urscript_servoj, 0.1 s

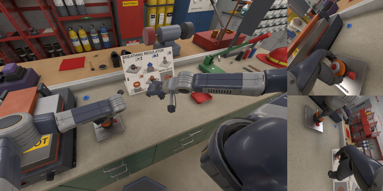R joints 74 102 -105 118 68 -32 -1, 474 -250 187, 34 -26 -91, 62 79 0, 33, tips 15 13 125, 15 80 125, 6 43 74, -10 40 66, -21 39 60. L joints 5 77 -100 81 51 -104 133, 495 47 82, 0 0 -100, -57 -82 0, 56, tips 17 -10 125, 25 -81 125, 7 -81 126, -10 -43 56, -22 -41 51. Torso joints 672. Base. Head -22 47. Camera 109 -32 653, 63 -25 -73, -38 -93 0
servoj([1.2906, 1.7786, -1.8339, 2.0583, 1.1798, -0.5507, -0.0162]) # right
rq_move(167) # right
set_thumb([0.015, 0.013, 0.125]) # right
set_index([0.015, 0.080, 0.125]) # right
set_middle([0.006, 0.043, 0.074]) # right
set_ring([-0.010, 0.040, 0.066]) # right
set_little([-0.021, 0.039, 0.060]) # right
servoj([0.0902, 1.3357, -1.7385, 1.4052, 0.8846, -1.8165, 2.3130]) # left
rq_move(106) # left
set_thumb([0.017, -0.010, 0.125]) # left
set_index([0.025, -0.081, 0.125]) # left
set_middle([0.007, -0.081, 0.126]) # left
set_ring([-0.010, -0.043, 0.056]) # left
set_little([-0.022, -0.041, 0.051]) # left
set_torso([0.672])
set_base([0.000, 0.000, 0.0000])
set_head([-0.3851, 0.8216])

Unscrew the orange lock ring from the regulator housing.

servoj([1.2893, 1.7773, -1.8346, 2.0576, 1.1778, -0.5513, -0.0150]) # right
set_thumb([0.015, 0.013, 0.124]) # right
set_ring([-0.010, 0.040, 0.067]) # right
servoj([0.1652, 1.3650, -1.8004, 1.5280, 0.8242, -1.6980, 2.1666]) # left
rq_move(87) # left
set_thumb([0.016, -0.006, 0.125]) # left
set_index([0.025, -0.085, 0.125]) # left
set_middle([0.007, -0.085, 0.126]) # left
set_ring([-0.010, -0.043, 0.055]) # left
set_base([0.000, 0.000, 0.0003])
